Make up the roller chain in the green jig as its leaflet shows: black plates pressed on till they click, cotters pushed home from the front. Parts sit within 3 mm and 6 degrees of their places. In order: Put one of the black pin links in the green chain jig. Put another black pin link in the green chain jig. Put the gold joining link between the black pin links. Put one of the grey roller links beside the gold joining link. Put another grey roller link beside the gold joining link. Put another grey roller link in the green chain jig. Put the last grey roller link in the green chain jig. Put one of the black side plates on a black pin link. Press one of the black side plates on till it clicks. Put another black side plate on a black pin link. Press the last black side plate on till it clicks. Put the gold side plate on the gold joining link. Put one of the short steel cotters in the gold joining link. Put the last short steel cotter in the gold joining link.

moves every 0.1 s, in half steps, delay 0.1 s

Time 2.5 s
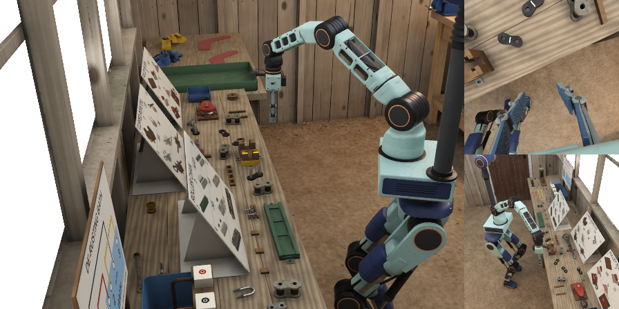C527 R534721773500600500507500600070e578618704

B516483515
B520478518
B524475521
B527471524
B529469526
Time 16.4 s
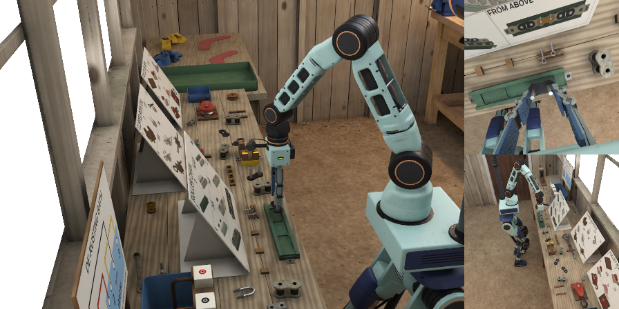C527 R527724621498600498490502600048e571588582

R500518510484502512500
R499516508487502512500
R500512507491502509500
R502510503495502504500
R500508500498500501500
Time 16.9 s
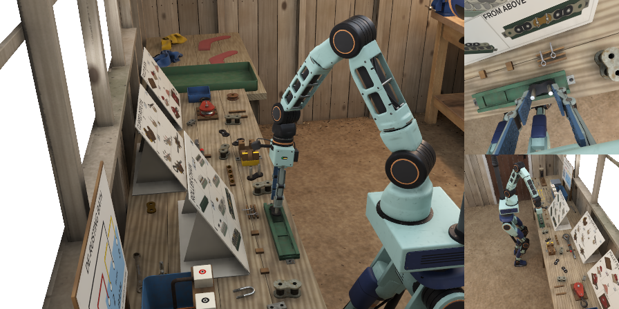C527 R527728623489598487491512599048e571591591

R500506500
R502504499
R504504502
R505502506
R502502503505500496500
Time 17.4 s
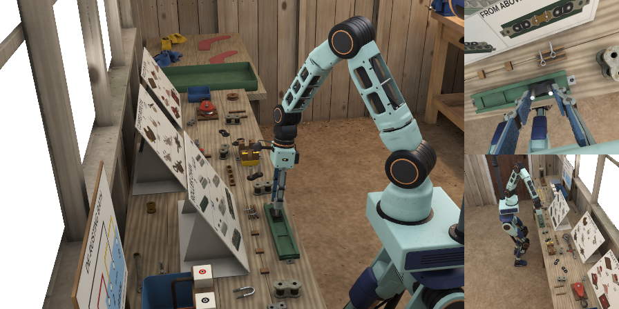C527 R528730623489598486491513599048e571591592

R499504498511500492500
R496506495515500489500
R495506496513500488500
R495506496512498489500
R495506496510498493500
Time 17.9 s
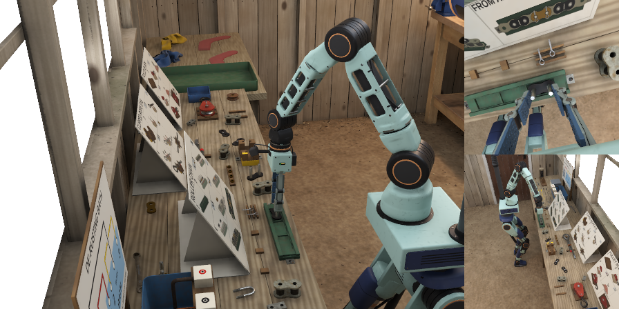C527 R527731622498600496492504600048e565592584

R497504500505498496500
hold
hold
R500502503501500502510
hold
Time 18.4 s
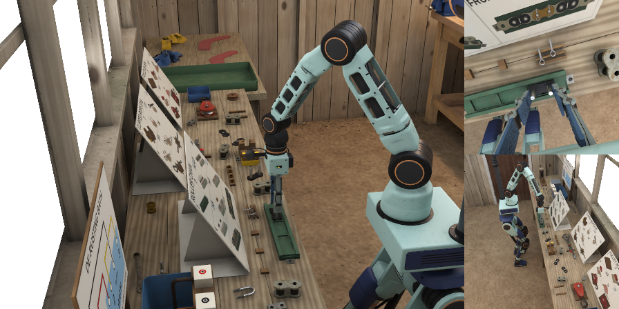C527 R526731622500600500490500600048e564592583

hold
hold
hold
R500502500
hold
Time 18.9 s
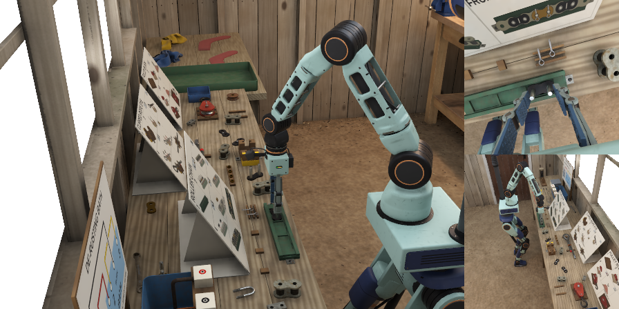C527 R526731622500600500490500600058e564592583

hold
hold
R500472500
R499444506500504500503
R493438537500518500500
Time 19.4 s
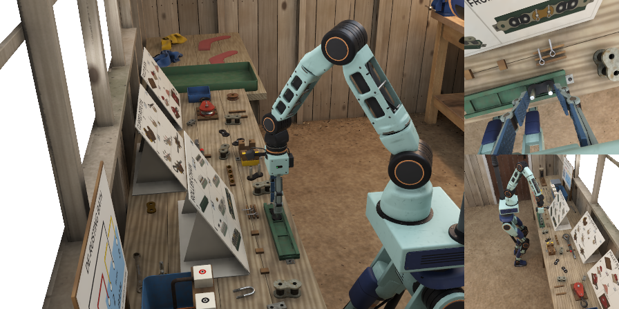C527 R526727622500600500491500600058e568589581

R484452576499532498500
R477474608499544498500
R476494621500552500504
R474502628500556500500
R474502628500556500500
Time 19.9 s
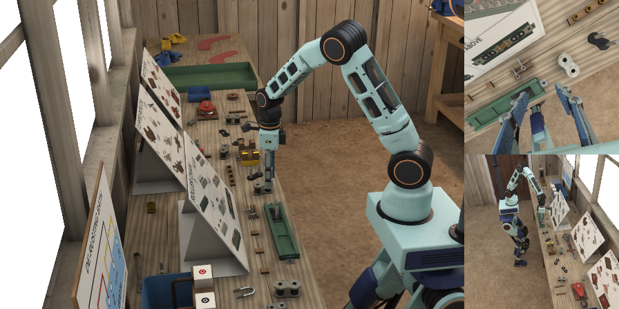C527 R522719646500600500527500596065e560597591

R474500628501556502500
R474500628501556502504
R474502625503554500500
R476508614503550500500
R482518585501538502500
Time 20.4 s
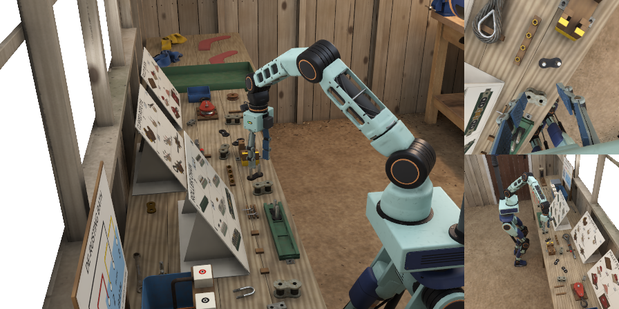C527 R515719680501600499572500570069e550617610

R489528553501524502500
R493520525
hold
hold
R500500500501500502500
